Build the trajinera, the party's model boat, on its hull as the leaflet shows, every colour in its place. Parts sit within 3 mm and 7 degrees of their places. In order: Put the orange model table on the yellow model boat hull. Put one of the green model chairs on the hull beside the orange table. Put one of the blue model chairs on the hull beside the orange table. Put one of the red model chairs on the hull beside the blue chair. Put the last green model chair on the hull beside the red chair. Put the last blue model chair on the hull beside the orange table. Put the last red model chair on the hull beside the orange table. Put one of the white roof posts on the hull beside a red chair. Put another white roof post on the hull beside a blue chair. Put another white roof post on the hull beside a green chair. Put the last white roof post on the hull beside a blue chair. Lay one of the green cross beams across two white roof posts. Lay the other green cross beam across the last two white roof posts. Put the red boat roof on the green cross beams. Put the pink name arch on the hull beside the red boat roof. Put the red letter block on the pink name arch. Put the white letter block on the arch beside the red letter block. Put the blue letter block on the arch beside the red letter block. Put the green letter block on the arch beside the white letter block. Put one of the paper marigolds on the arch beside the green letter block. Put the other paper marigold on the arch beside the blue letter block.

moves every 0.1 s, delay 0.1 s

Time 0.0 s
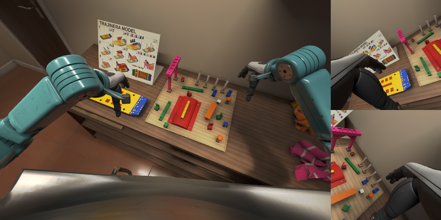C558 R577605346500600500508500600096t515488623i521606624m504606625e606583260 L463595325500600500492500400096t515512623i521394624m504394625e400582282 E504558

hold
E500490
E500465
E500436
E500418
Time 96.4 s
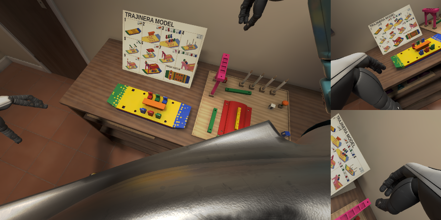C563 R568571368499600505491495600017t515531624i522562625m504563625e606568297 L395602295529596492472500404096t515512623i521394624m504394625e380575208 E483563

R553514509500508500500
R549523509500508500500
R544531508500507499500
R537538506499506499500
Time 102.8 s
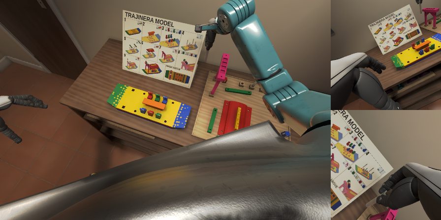C563 R541600377501600503511496599004t516538625i521558626m504555625e581585301 L395601295528596492472500404096t515512623i521394624m504394625e380575208 E483563

R445512489t498500500i500498499m501501501
R445512487
R445511487t497501499m501501501
R446511485t498503498i500497499
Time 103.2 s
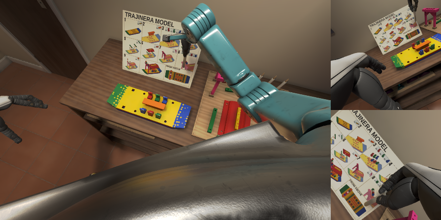C563 R518606373501600504511496599005t515536625i521557626m504557626e565588302 L395601295528596492472500404096t515512623i521394624m504394625e380575208 E483563

R446512484t498504498i500496499m500498499e468499502
R446512483t499506498m499496498e471496504
R447512482e467496501
R450515482
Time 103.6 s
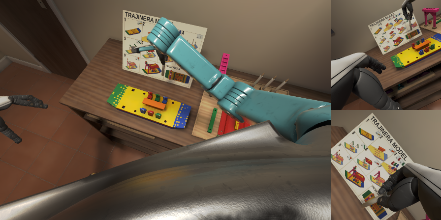C563 R495610366501600504511496599005t513537624i522555625m504557626e550588303 L395601295528596492472500404096t515512623i521394624m504394625e380575208 E483563

R454522483
R463532486
R474540490
R485541494e495501496
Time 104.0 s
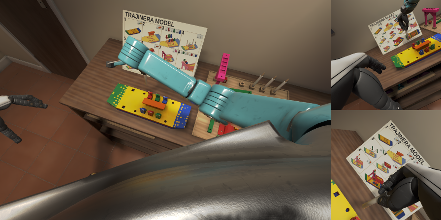C563 R476619360501600503511496599004t513537624i522555625m503557626e536588300 L395601295528596492472500404096t515512623i521394624m504394625e380575209 E483563

R493536498e501500501
R499524500e502500500
R500512500
hold
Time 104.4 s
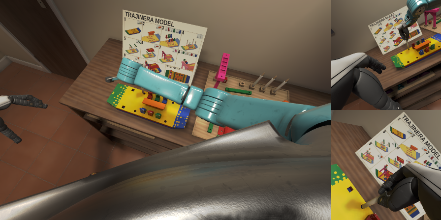C563 R472634358501600503511496599004t513537624i522555625m503557626e534588299 L395601295528596492472500404096t515512623i521394624m504394625e380575208 E483563

hold
R500499500
hold
hold
R500501500501499499500
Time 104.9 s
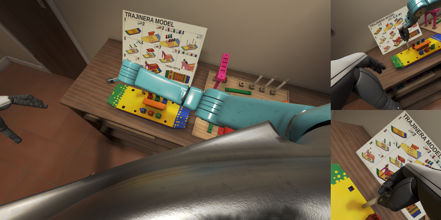C563 R471635358500600504511496599004t513537624i522555625m503557626e534588299 L395601295528596492472500404096t515512623i521394624m504394625e380575208 E483563

R499501499503499498500
R499502499504500497500
R499502499504500497500e498498502
R499502499503500497500
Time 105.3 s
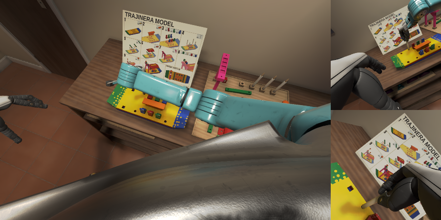C563 R471636358504600507510492599004t513537624i522555625m503557626e534588298 L395601295528596492472500404096t515512623i521394624m504394625e380575208 E483563

R500502499503500498500e500497504
Re500498503
hold
hold
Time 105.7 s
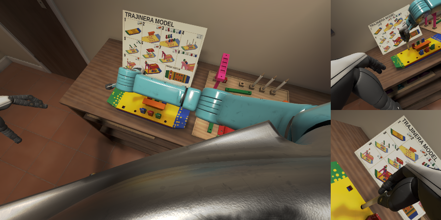C563 R471636358506599511510489599004t513537624i522555625m503557626e534587299 L395601295528596492472500404096t515512623i521394624m504394625e380575208 E483563

R500501501
R500502501
R500503501
R500503500500500499500
R500504500
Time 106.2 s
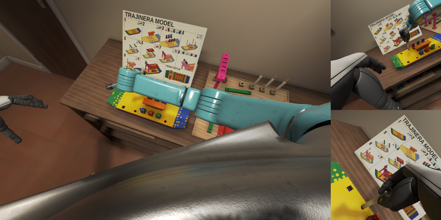C563 R471637358506599511510489599004t513537624i522555625m503557626e534587299 L395601295528596492472500404096t515512623i521394624m504394625e380575208 E483563

R500504500
hold
hold
hold
R499502499501500500500
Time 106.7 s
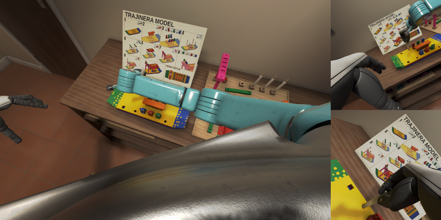C563 R471638358507599511510489599004t513537624i522555625m503557626e533587299 L395601295528596492472500404096t515512623i521394624m504394625e380575208 E483563

R498504499e499498503
R499505499501500499500e499497505
R500505500e500497504
R500506500
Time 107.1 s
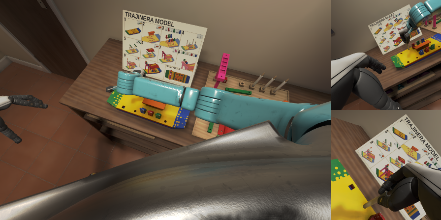C563 R471640358508599512510487599004t513537624i522555625m503557626e533586300 L395601295528596492472500404096t515512623i521394624m504394625e380575208 E483563

R500504500
R500503500
hold
Rt500501500i499501500m501498499
Rt501502501i499502500m501497499
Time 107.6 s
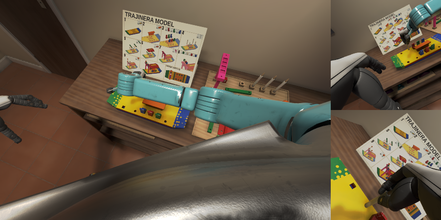C563 R471641358508599512510487599004t513537624i522555625m503557626e533586300 L395601295528596492472500404096t515512623i521394624m504394625e380575209 E483563

Rt501503501i499502500m501496498
Rt501502500m500498499
Rt499501499i501498500m499500500
Rt499500499i501499500m499502501
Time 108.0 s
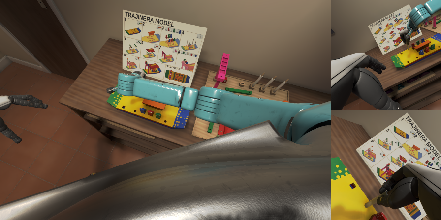C563 R471641358508599512510487599006t514536625i521557626m504557626e533586300 L395601295528596492472500404096t515512623i521394624m504394625e380575208 E483563

R500500500t499499499i501500500m500502500
Rt500498499i500502500m500503500
Rt500497500i500503500m500503500
Rt501491500i500509500m500508500
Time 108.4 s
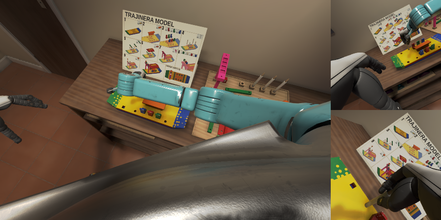C563 R471641358508599512510487599009t513535624i522558626m503559626e533586300 L395601295528596492472500404096t515512623i521394624m504394625e380575208 E483563

Ri500510499m501508499
Rt502493500i500508500
R500499500
R500493500m500501500
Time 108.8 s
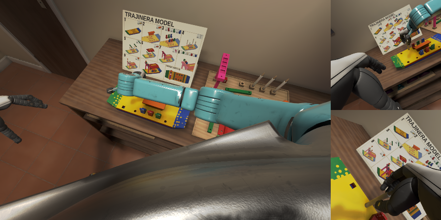C563 R471641358508599512510487599026t514527624i522567625m504567625e533586300 L395601295528596492472500404096t515512623i521394624m504394625e380575208 E483563

R500482500
R500473500
R500469500
R501464501
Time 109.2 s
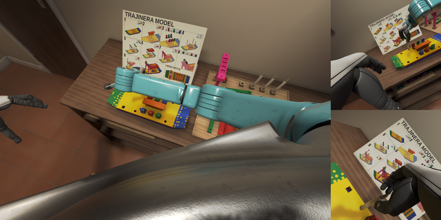C563 R471633358507599512510487599027t515526624i522568626m504568625e534586301 L395601295528596492472500404096t515512623i521394624m504394625e380575208 E483563

R502457501e504490513
R505450502e505487516
R510446503e506486516
R516446504e509485516
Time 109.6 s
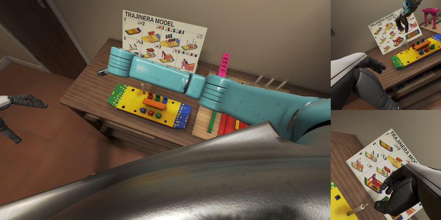C563 R473614359507599513510487599027t515526624i522568626m504568625e536582306 L395601295529596492472500404096t515512623i521394624m504394625e380575208 E483563

R522448506499500500500
R529453509
R536458512499500500500
R543466514
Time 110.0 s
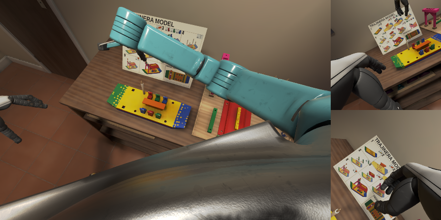C563 R483593361507599512510488599027t515526624i522568626m504568625e542576313 L395601295528596492472500404096t515512623i521394624m504394625e380575208 E483563

R548474514499500501500
R552480515
R554484515499500500500e543494504
R554487514499500500500e544493501
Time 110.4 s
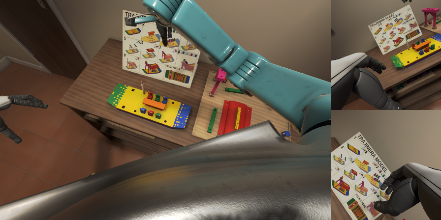C563 R503582367505599511510489599027t515526624i522568626m504568625e556574316 L395601295529596492472500404096t515512623i521394624m504394625e380575208 E483563

R554488513499500501500e543494497
R555489512e542494494
R556490511499500500500e542494492
R557492509498500500500e542493489
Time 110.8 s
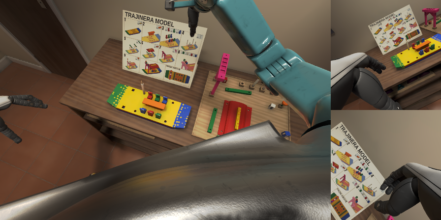C563 R526577372505599510509490599027t515526624i522568626m504568625e574571315 L395601295529596492472500404096t515512623i521394624m504394625e380575208 E483563

R557493507e542492485
R557494506499501501500
R557496504
R557497503499500501500
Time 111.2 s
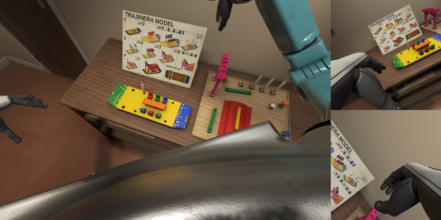C563 R550574375503600508510492599027t515526624i522568626m504568625e592568309 L395601295528596492472500404096t515512623i521394624m504394625e380575208 E483563

R558498502
R558500500499500500500
R558502498499500500500
R557504496499500501500
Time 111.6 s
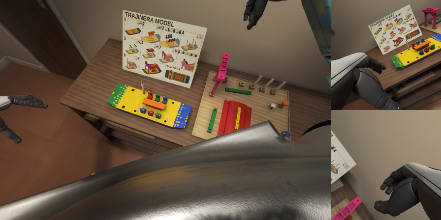C563 R575574375502600506509493599027t515526624i522568626m504568625e608564298 L395601295529596492472500404096t515512623i521394624m504394625e380575208 E483563

R556507495499500501500
R554513494
R551521495499500500500
R545530495
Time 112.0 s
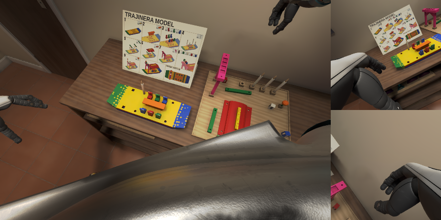C563 R598578372501600505509495599027t515526624i522568626m504568625e618561285 L395601295529596492472500404096t515512623i521394624m504394625e380575208 E483563

R538537496
R530542497499500500500
R524545497
R518547498
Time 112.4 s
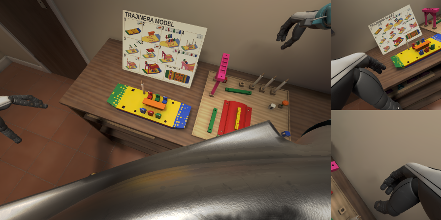C563 R613594371500600504509496600027t515526624i522568626m504568625e618567277 L395601295529596492472500404096t515512623i521394624m504394625e380575208 E483563

R513548499
R509549499
R506548499
R503544499
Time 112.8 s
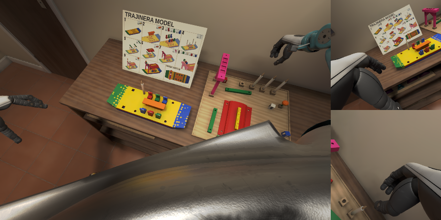C563 R618614370500600504509496600027t515526624i522568626m504568625e615574273 L395601295528596492472500404096t515512623i521394624m504394625e380575208 E483563

R501536500
R500524500
R500511500
R500502500
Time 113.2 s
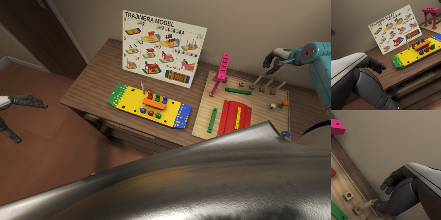C563 R619628370501600504509496600027t515526624i522568626m504568625e611579272 L395601295528596492472500404096t515512623i521394624m504394625e380575208 E483563

hold
hold
R500509500
R500519500
R500525500
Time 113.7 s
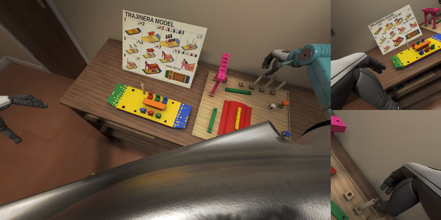C563 R619630370501600504509496600027t515526624i522568626m504568625e611580272 L395601295528596492472500404096t515512623i521394624m504394625e380575208 E483563

R500524501
R500523500
R500520500
R500512500
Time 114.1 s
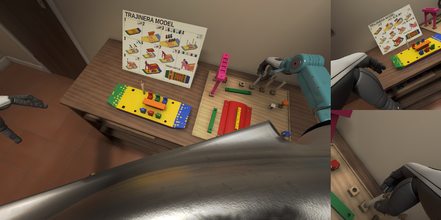C563 R619640370501600504509496600027t515526624i522568626m504568625e607583273 L395601295528596492472500404096t515512623i521394624m504394625e380575208 E483563

hold
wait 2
Rt500505501i500496501m500496501
hold
Rt500506500i500496500
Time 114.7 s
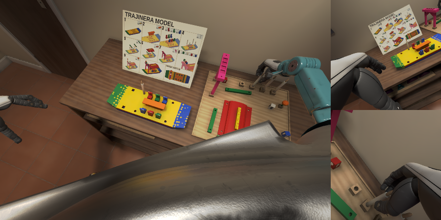C563 R619642370501600504509496600026t515526625i522568626m504567625e606583274 L395601295528596492472500404096t515512623i521394624m504394625e380575208 E483563

Rt501509499i500496500m500496500
Ri500496500m500496500
Ri500496500m500496500
Ri500495499m500495500
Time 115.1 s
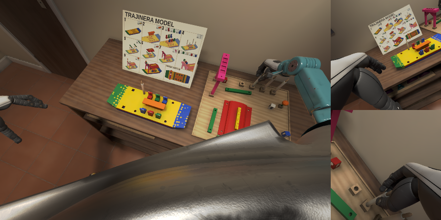C563 R619642370501600504509496600012t516535625i522562627m504562626e606583274 L395601295528596492472500404096t515512623i521394624m504394625e380575208 E483563

Ri499494499m500495499
hold
Rt500502500m500495498
Rt499504499i500498499m500494498
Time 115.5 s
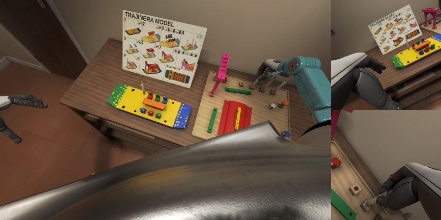C563 R619642370501600504509496600006t516536625i521557626m504558626e606583274 L395601295528596492472500404096t515512623i521394624m504394625e380575208 E483563

Rt499506499i500498499m500494498
Rt499508498i501498499
R500494500t499509498i501498499m501495498
R500482500t498509497
